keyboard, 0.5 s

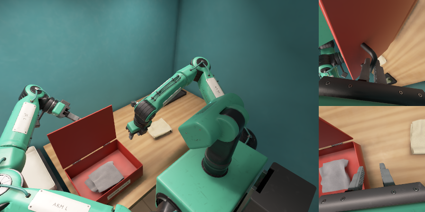R -99 684 650, -28 94 22, 75 7 65, 37. L -327 567 612, 75 66 6, -56 58 59, 10. Base. Camera 841, 2 61 79, 100 -3 0

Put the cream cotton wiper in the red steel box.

R> d56 f5 w76 e2 l1 z3 L> x1
